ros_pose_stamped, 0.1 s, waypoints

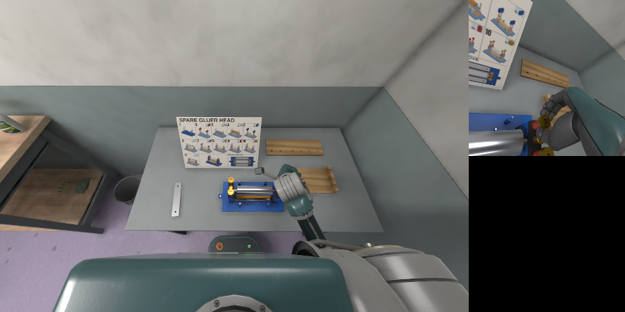R 368 -200 161, 0 0 -100, 88 -48 0, 18, tips 16 29 124, 24 63 125, 6 61 125, -10 43 56, -22 42 51. Base. Head 0 60. Camera 118 -3 797, 51 0 -86, 0 -100 0
pose: {position: {x: 0.3678, y: -0.2005, z: 0.1607}, orientation: {x: -0.861, y: -0.509, z: 0.002, w: 0.002}}
gripper: {position: 0.0182}
thumb: {thumb_x: 0.0162, thumb_y: 0.0288, thumb_z: 0.1242}
index: {index_x: 0.0236, index_y: 0.0626, index_z: 0.1249}
middle: {middle_x: 0.0057, middle_y: 0.0613, middle_z: 0.1248}
ring: {ring_x: -0.0097, ring_y: 0.0431, ring_z: 0.0559}
little: {little_x: -0.0218, little_y: 0.0416, little_z: 0.0510}
base: {forward: 0.0000, left: 0.0000, turn_left: 0.000}
head: {pan: -0.001, tilt: 1.040}

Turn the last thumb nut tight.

pose: {position: {x: 0.3678, y: -0.2004, z: 0.1605}, orientation: {x: -0.915, y: -0.404, z: 0.002, w: 0.002}}
gripper: {position: 0.0034}
thumb: {thumb_x: 0.0173, thumb_y: 0.0384, thumb_z: 0.1220}
index: {index_x: 0.0228, index_y: 0.0595, index_z: 0.1239}
middle: {middle_x: 0.0058, middle_y: 0.0588, middle_z: 0.1238}
ring: {ring_x: -0.0107, ring_y: 0.0431, ring_z: 0.0569}
little: {little_x: -0.0213, little_y: 0.0408, little_z: 0.0512}
head: {pan: -0.015, tilt: 1.036}
